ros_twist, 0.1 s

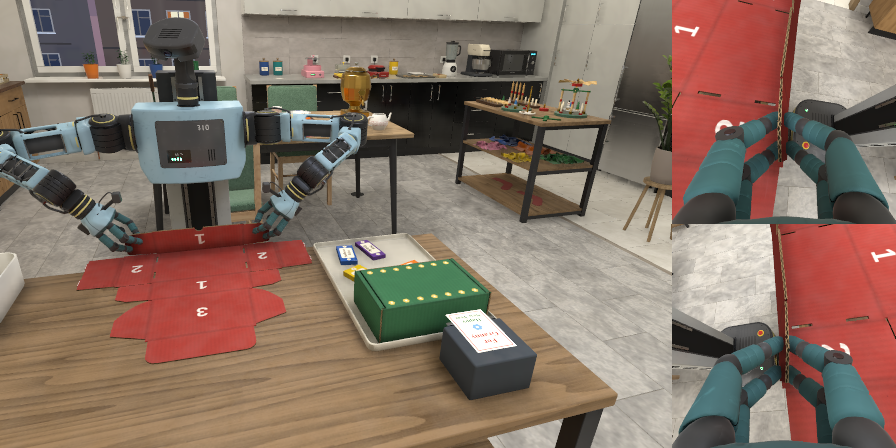R 368 -167 846, -5 66 -75, 99 -9 -14, 0, tips 19 -6 128, 19 7 130, -19 5 130, -19 -9 130. L 371 164 846, -5 -67 -74, -98 -9 15, 0, tips 19 5 128, 19 -7 131, -19 -6 130, -19 8 131. Base. Camera 1531 31 1371, -88 27 -40, 28 96 2

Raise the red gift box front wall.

right_twist: {linear: {x: 0.015, y: 0.004, z: 0.001}, angular: {x: -0.15, y: -0.56, z: 0.73}}
right_gripper: {position: 0.000}
right_thumb: {thumb_x: 0.000, thumb_y: 0.000, thumb_z: 0.000}
right_index: {index_x: 0.000, index_y: 0.000, index_z: 0.000}
right_middle: {middle_x: 0.000, middle_y: 0.000, middle_z: 0.000}
right_ring: {ring_x: 0.000, ring_y: 0.000, ring_z: 0.000}
left_twist: {linear: {x: 0.016, y: -0.004, z: 0.003}, angular: {x: 0.15, y: -0.53, z: -0.75}}
left_gripper: {position: 0.000}
left_thumb: {thumb_x: 0.000, thumb_y: 0.000, thumb_z: 0.000}
left_index: {index_x: 0.000, index_y: 0.000, index_z: 0.000}
left_middle: {middle_x: 0.000, middle_y: 0.000, middle_z: 0.000}
left_ring: {ring_x: 0.000, ring_y: 0.000, ring_z: 0.000}
cmd_vel: {linear: {x: 0.000, y: 0.000}, angular: {z: 0.00}}
